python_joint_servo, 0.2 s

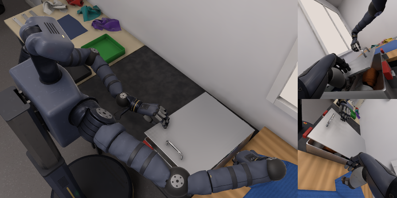R joints 44 77 -28 49 105 -100 -101, 417 -645 1013, 4 -9 -100, 33 94 -7, 24, tips 15 27 124, 21 67 125, 4 66 125, -13 67 122, -27 69 109. L joints 57 7 -100 104 -34 -29 98, 357 -268 968, 18 -73 -66, -30 60 -74, 17, tips 15 -30 125, 20 -62 126, 4 -63 125, -12 -62 122, -28 -65 109. Torso joints 737. Base. Camera -146 -738 2062, 41 45 -79, 73 -68 -1
right.servo_j([0.769, 1.340, -0.493, 0.860, 1.839, -1.745, -1.765])
right.gripper.move(0.024)
right.move_thumb(0.015, 0.027, 0.124)
right.move_index(0.021, 0.067, 0.125)
right.move_middle(0.004, 0.066, 0.125)
right.move_ring(-0.013, 0.067, 0.122)
right.move_little(-0.027, 0.069, 0.109)
left.servo_j([0.995, 0.128, -1.745, 1.807, -0.597, -0.514, 1.707])
left.gripper.move(0.017)
left.move_thumb(0.015, -0.030, 0.125)
left.move_index(0.020, -0.062, 0.126)
left.move_middle(0.004, -0.063, 0.125)
left.move_ring(-0.012, -0.062, 0.122)
left.move_little(-0.028, -0.065, 0.109)
torso.move(0.737)
base.move(0.000, 0.000, 0.000)

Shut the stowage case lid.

right.servo_j([0.767, 1.342, -0.492, 0.861, 1.841, -1.744, -1.766])
right.move_index(0.021, 0.066, 0.125)
right.move_ring(-0.013, 0.066, 0.122)
left.servo_j([1.000, 0.126, -1.749, 1.810, -0.583, -0.521, 1.704])
left.gripper.move(0.002)
left.move_thumb(0.018, -0.037, 0.124)
left.move_index(0.020, -0.061, 0.126)
left.move_middle(0.005, -0.060, 0.125)
left.move_little(-0.027, -0.064, 0.109)
